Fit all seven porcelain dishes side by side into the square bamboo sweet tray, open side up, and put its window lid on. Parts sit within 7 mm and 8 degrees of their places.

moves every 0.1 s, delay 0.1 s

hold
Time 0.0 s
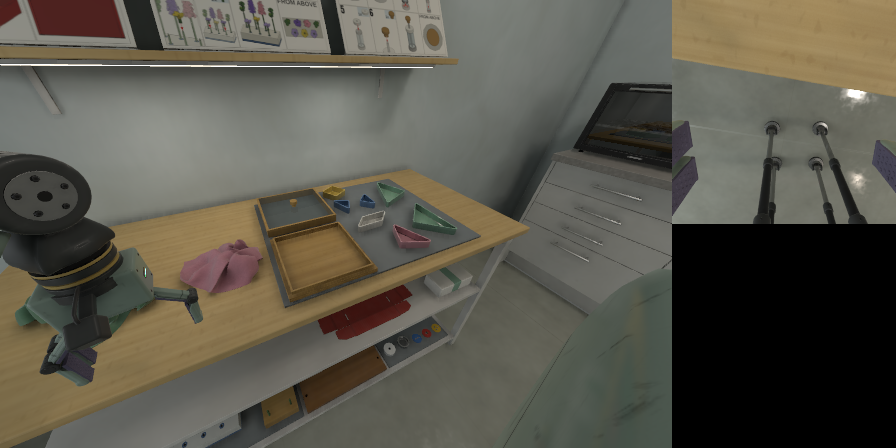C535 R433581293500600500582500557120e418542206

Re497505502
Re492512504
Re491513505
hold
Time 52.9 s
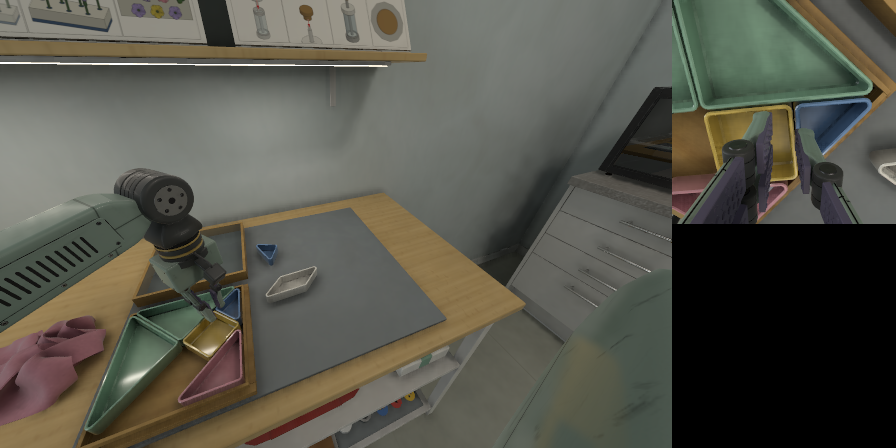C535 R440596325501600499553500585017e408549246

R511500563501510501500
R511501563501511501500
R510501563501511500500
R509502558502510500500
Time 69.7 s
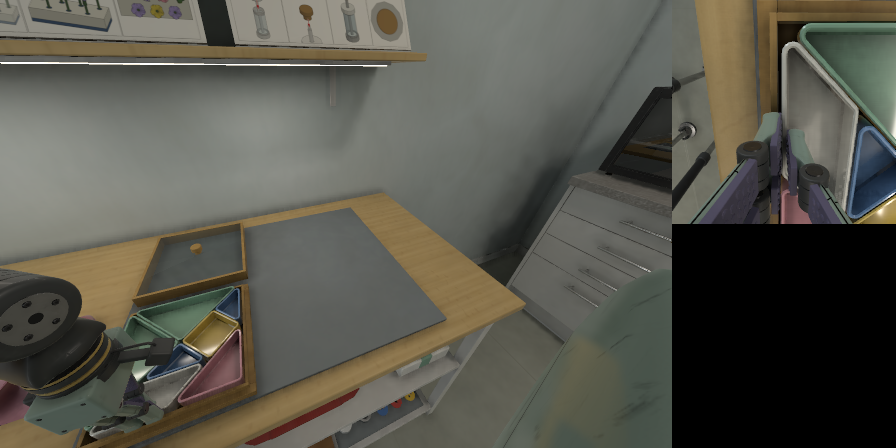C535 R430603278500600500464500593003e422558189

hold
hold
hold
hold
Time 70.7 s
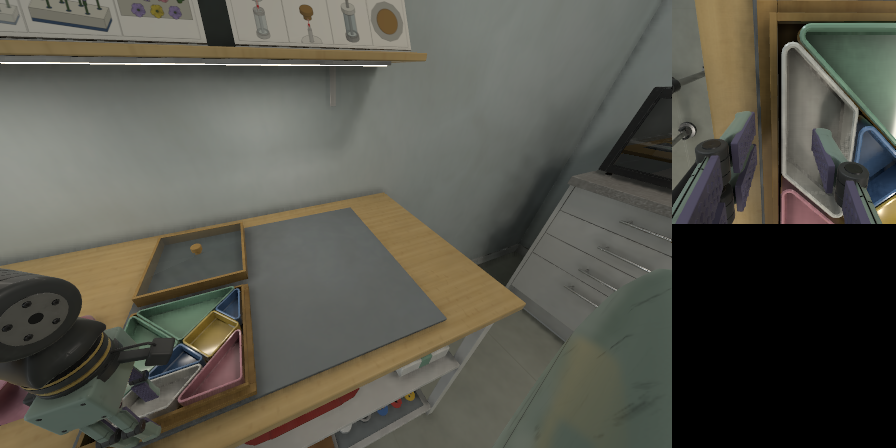C535 R430603278500600500464500593042e422557189

R498480507
R495473516
R490477533
R485488549
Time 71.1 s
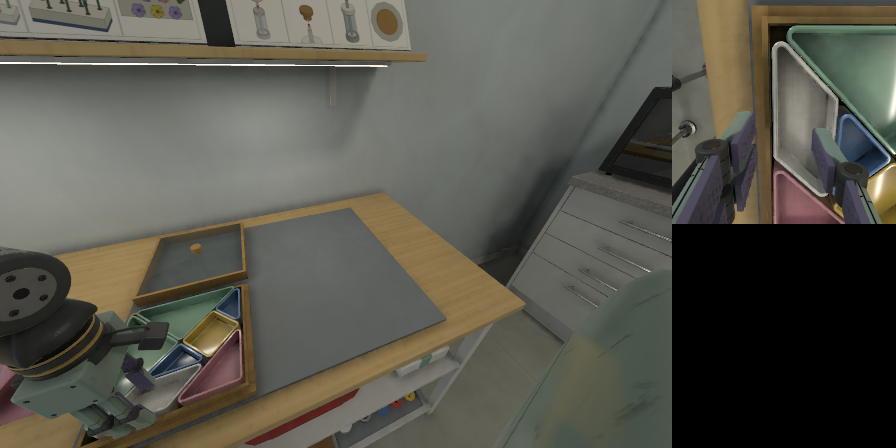C535 R429594282500600500464500593042e419552197

R482495559
R482498562
R482500562
R481501562
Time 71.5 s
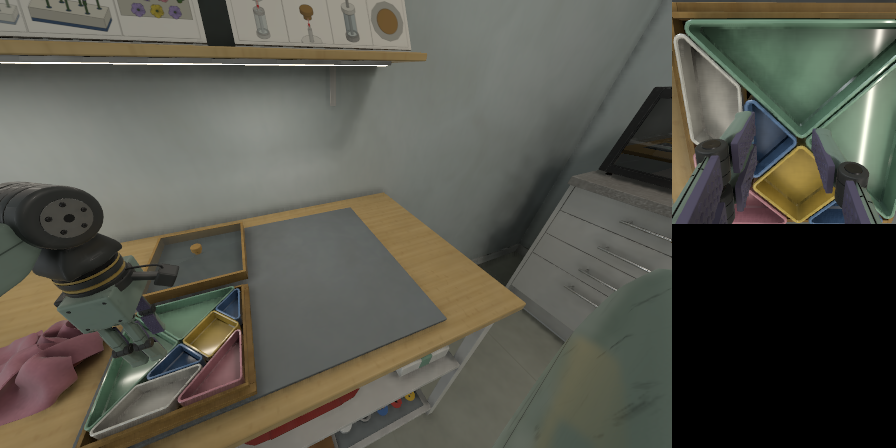C535 R422592306501600499464501593042e411547221

R481501562
R481501562
R481501562
R481501561
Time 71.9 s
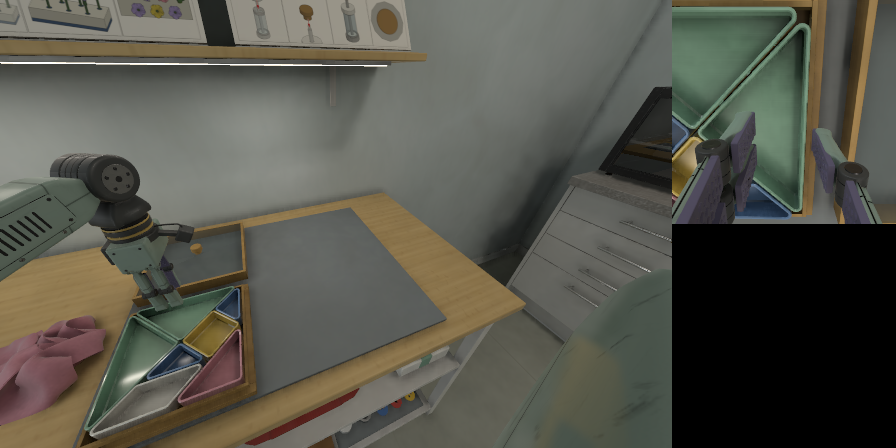C535 R414592331501600499464501593042e409547246

R481501562
R481501561
R483501556
R485502550
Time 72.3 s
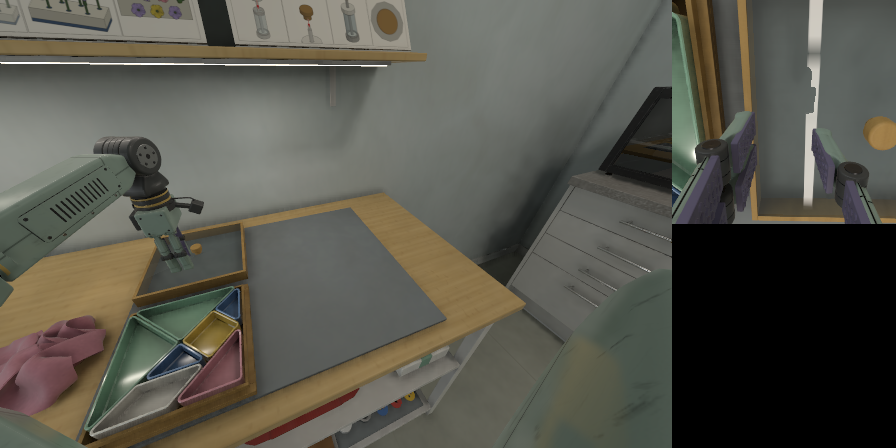C535 R407592355501600499464502593042e413549271

R488504538
R491506526
R495505514
R498502505
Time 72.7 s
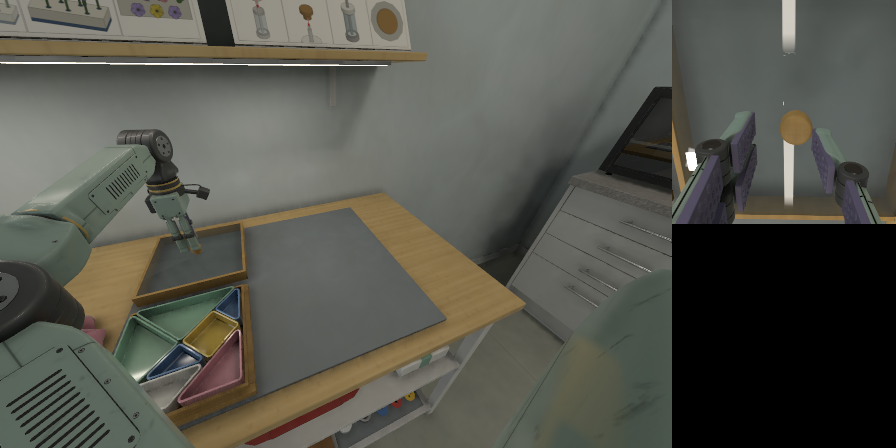C535 R402593370501600499464501593042e418551284

hold
hold
R499504500
R499509500
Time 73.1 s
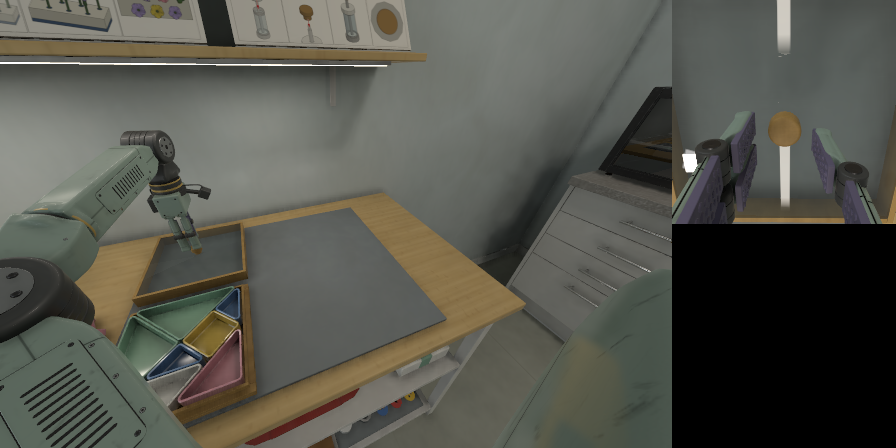C535 R402593370500600500464500593042e418552283

R499515500
R500517500
R500514500
R500509499
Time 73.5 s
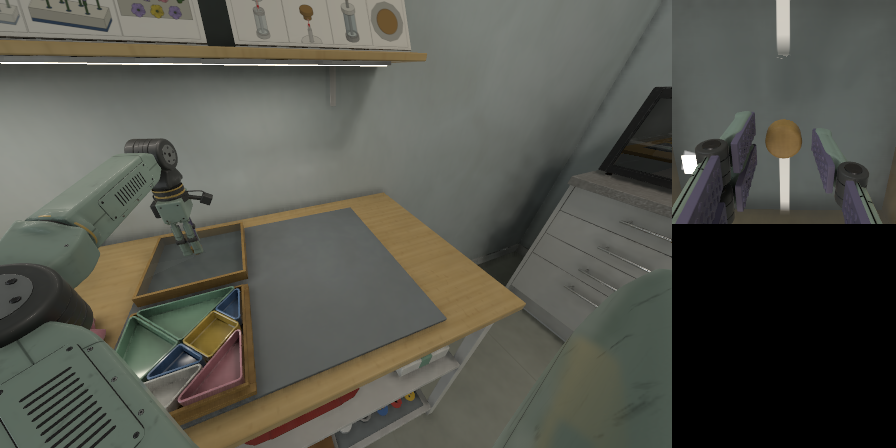C535 R402600370500600500464500593042e417554282

R500504499
hold
hold
hold
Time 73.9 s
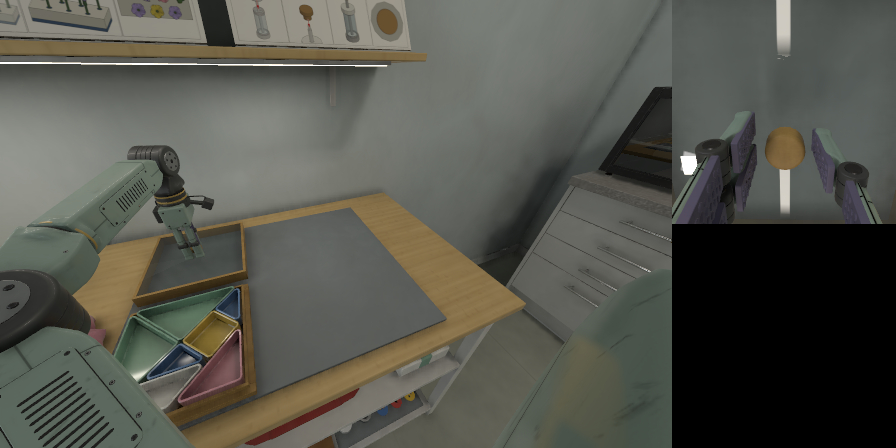C535 R402601370500600500464500593042e416555282

R500500501500500500460
R500500501500500500460
R500500500500500500460
hold
hold
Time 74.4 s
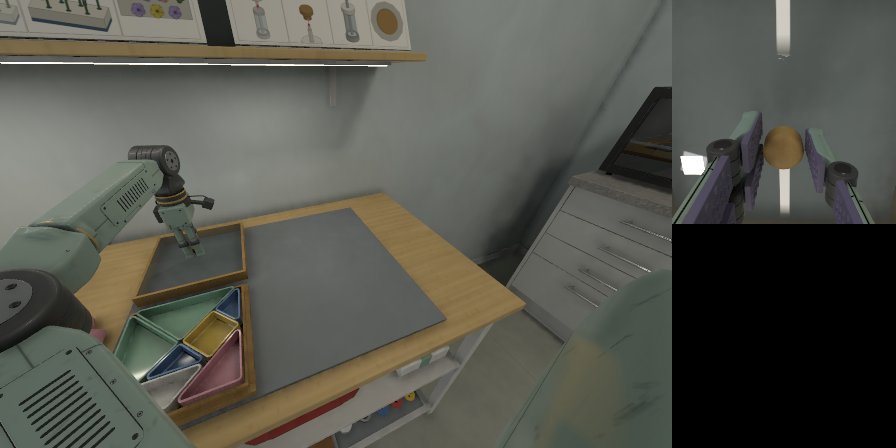C535 R402601370500600500464500593027e416555282

hold
hold
hold
R500496500
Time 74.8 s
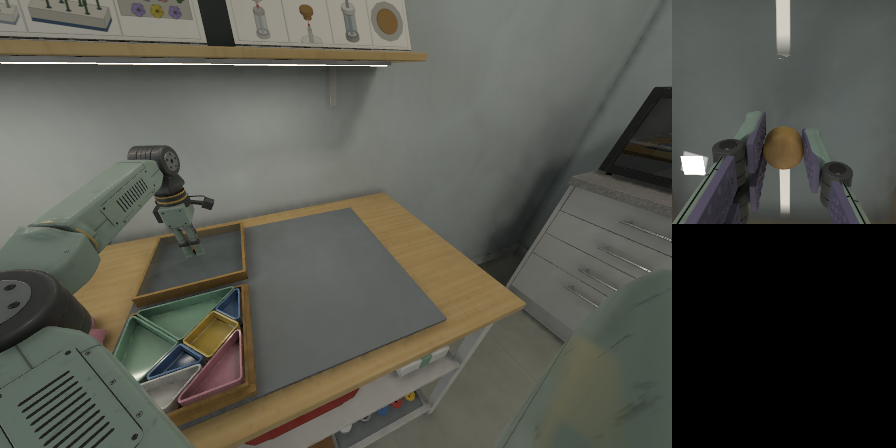C535 R402601370500600500464500593026e416555282

R500489500
R500480500
R501472500
R503471493
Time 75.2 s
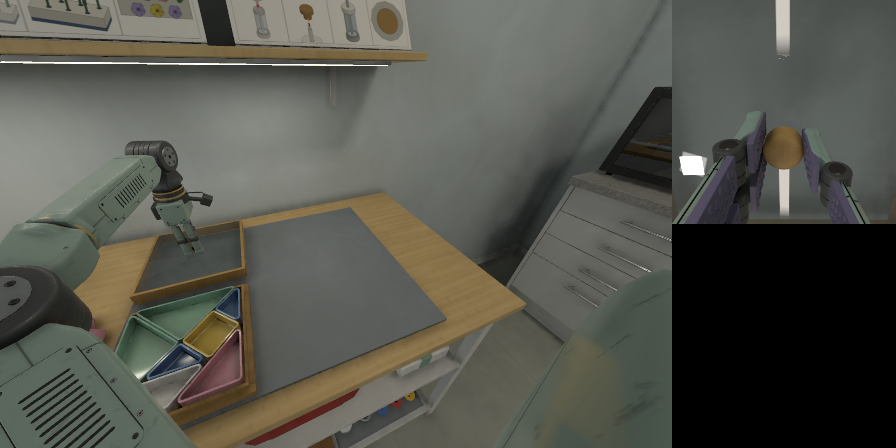C535 R402596370500600500464500593026e418552283

R508476480
R513484465
R518491452e484486447
R520496445
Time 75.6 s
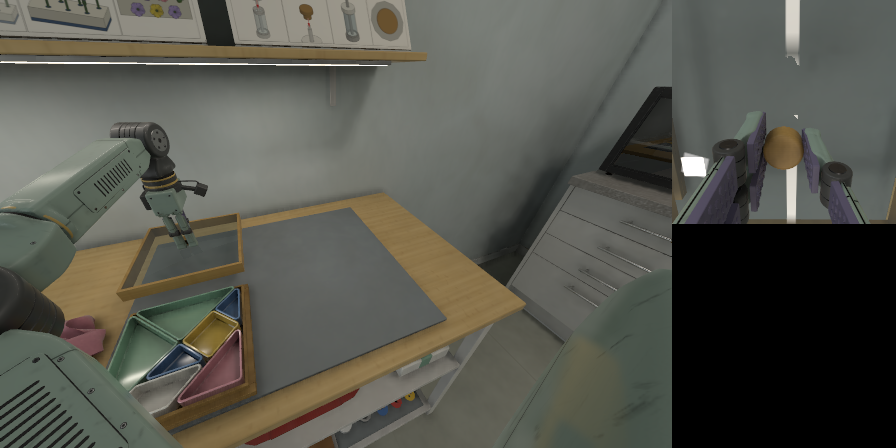C535 R407587358499600501464499593026e414546269

R522499442
R523499441
R522499442
R522499442
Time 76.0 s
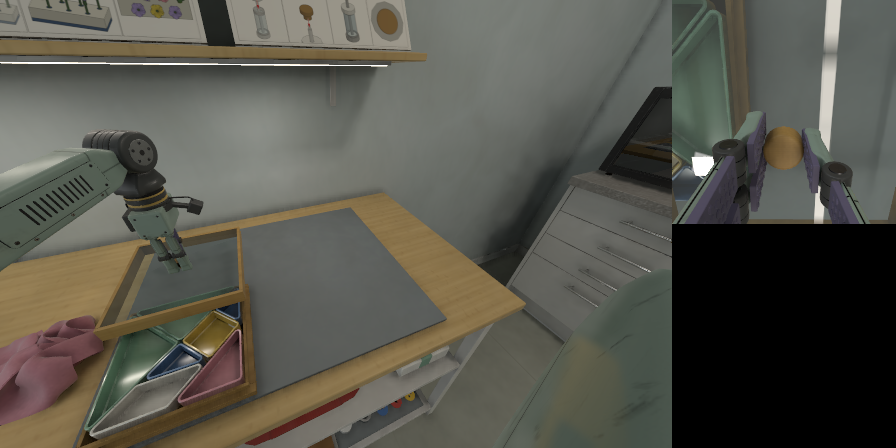C535 R415587337499600501464499593026e410543245

R523499441
R522500444
R519502451
R514505463
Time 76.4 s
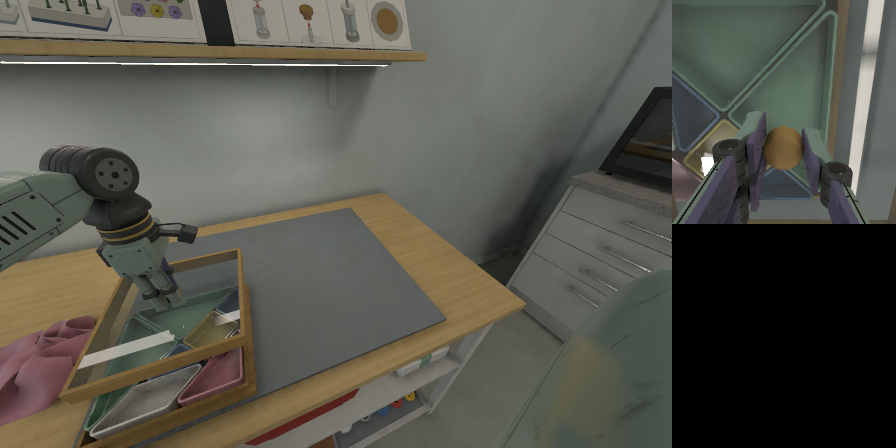C535 R424588314499600501464499593026e412544224

R510508475
R506507486
R502504495
hold
